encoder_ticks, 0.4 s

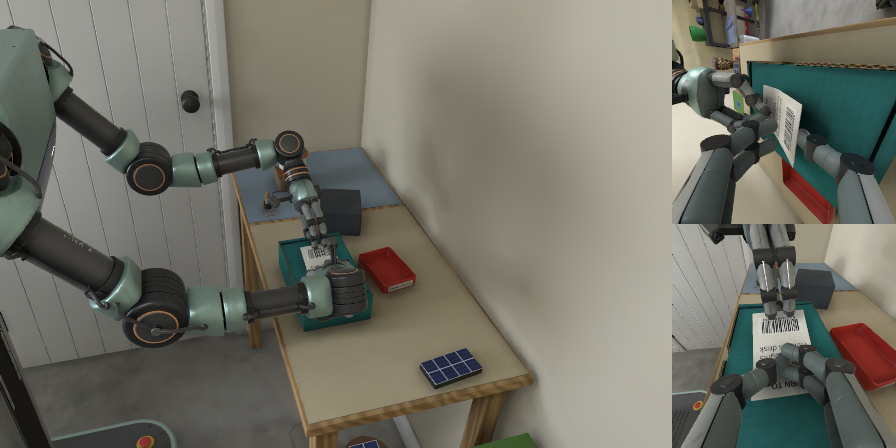R joints 34 1 56 61 -84 -1, 615 -40 93, 11 87 -49, 99 -9 7, 0, tips 0 -4 144, 12 5 146, -12 4 145. L joints 34 -3 65 46 -89 -82, 616 36 108, 10 -75 -65, -1 65 -76, 17, tips 0 19 146, 12 -15 146, -12 -15 146. Torso joints 762. Base. Camera 335 -926 836, 26 79 -56, 96 -29 4
2432,2054,2683,2744,1095,2032,0,0,-4,144,12,5,146,-12,4,145,2438,2016,2782,2576,1034,1117,17,0,19,146,12,-15,146,-12,-15,146,762,0,0,2048

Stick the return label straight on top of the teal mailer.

2436,2053,2659,2737,1102,2022,0,0,-2,144,12,5,146,-12,5,146,2447,2005,2806,2494,999,1138,25,0,24,145,12,-17,146,-12,-18,146,762,0,0,2048
